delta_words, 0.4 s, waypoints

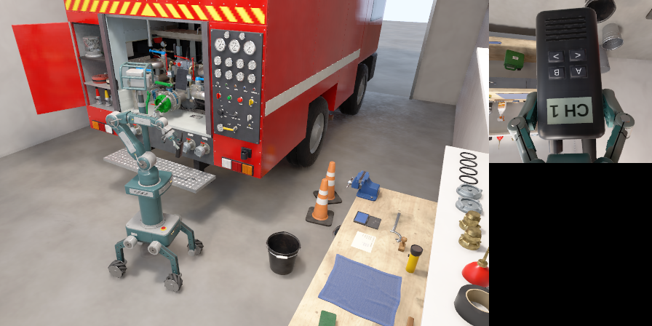R -432 995 2123, 61 77 -17, 27 -1 96, 58. Base. Camera 2158, 1 47 88, 100 -1 0

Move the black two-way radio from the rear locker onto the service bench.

R up 1 tipaway 0 close 10 B602455453
